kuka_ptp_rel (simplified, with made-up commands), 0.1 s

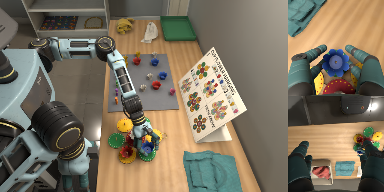R joints 157 66 -120 110 -54 112 134, 353 -301 363, 0 0 -100, 0 100 0, 112, tips 19 -66 131, 19 66 131, -19 66 131, -19 -66 131. L joints 89 15 -107 84 -100 34 -73, 546 -106 65, 32 -55 -77, -86 -51 0, 38, tips 19 27 131, 19 -27 131, -19 -27 131, -19 27 131. Torso joints 649. Base. Camera 491 -485 881, 4 65 -76, 100 -2 3

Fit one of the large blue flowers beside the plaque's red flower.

L: PTP_REL {A1 -0.62, A2 -0.27, A3 -0.30, A4 -0.47, A5 -0.54, A6 -0.51, A7 0.12}
L: GRIP(37.7)
